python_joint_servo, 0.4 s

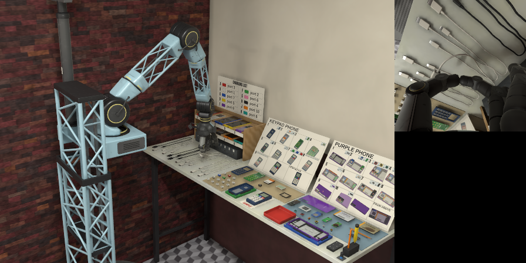R joints 5 47 15 112 -28 22 -1, 667 77 77, 4 1 -100, 84 54 4, 0, tips 0 -13 158, 30 110 168, 0 8 159, -30 111 168. Torso joints 654. Camera -784 -1840 1063, 55 76 -34, 81 -58 1
arm.servo_j([0.084, 0.813, 0.259, 1.959, -0.497, 0.389, -0.019])
arm.gripper.move(0.000)
arm.move_thumb(0.000, -0.013, 0.158)
arm.move_index(0.030, 0.110, 0.168)
arm.move_middle(0.000, 0.008, 0.159)
arm.move_ring(-0.030, 0.111, 0.168)
torso.move(0.654)

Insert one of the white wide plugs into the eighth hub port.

arm.servo_j([0.089, 0.802, 0.266, 1.961, -0.493, 0.399, -0.023])
arm.gripper.move(0.003)
arm.move_thumb(0.000, -0.017, 0.158)
arm.move_index(0.030, 0.117, 0.163)
arm.move_middle(0.000, 0.013, 0.160)
arm.move_ring(-0.030, 0.117, 0.163)
